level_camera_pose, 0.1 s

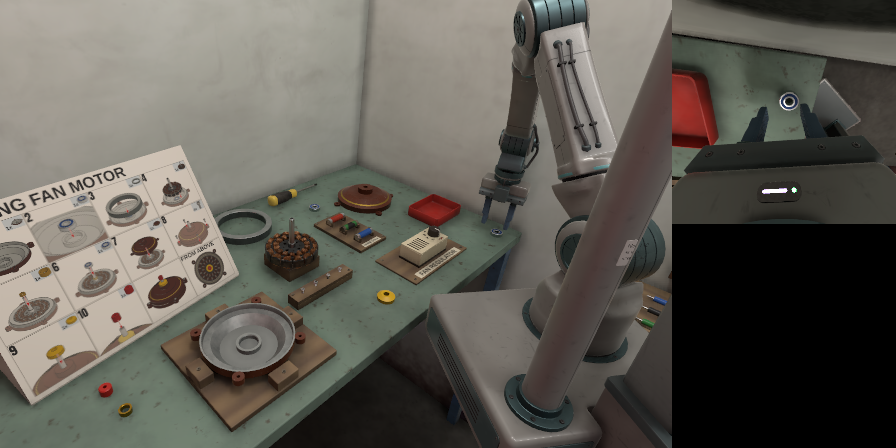R 451 549 985, 0 100 0, 85 0 -53, 46. Camera 590, 3 51 86, 100 -5 0
R613637496500600500585500447046

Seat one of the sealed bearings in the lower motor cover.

R615637496500600500582500442046
